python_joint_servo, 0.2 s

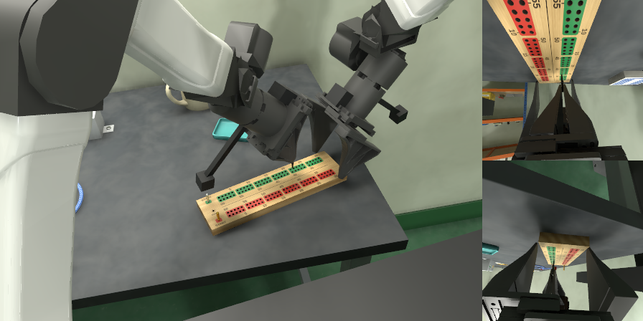R joints 15 31 109 34 48 -83, 401 -126 24, -11 66 -74, -99 -17 0, 75. L joints 40 31 107 2 66 -26, 400 -48 54, 19 -68 -71, 96 28 -1, 3. Camera -69 132 502, 73 -16 -67, -28 -96 -8
right.servo_j([0.258, 0.550, 1.907, 0.600, 0.841, -1.448])
right.gripper.move(0.075)
left.servo_j([0.693, 0.542, 1.871, 0.042, 1.158, -0.446])
left.gripper.move(0.003)

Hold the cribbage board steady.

right.servo_j([0.260, 0.570, 1.907, 0.590, 0.841, -1.451])
left.servo_j([0.695, 0.549, 1.877, 0.024, 1.161, -0.446])
left.gripper.move(0.000)
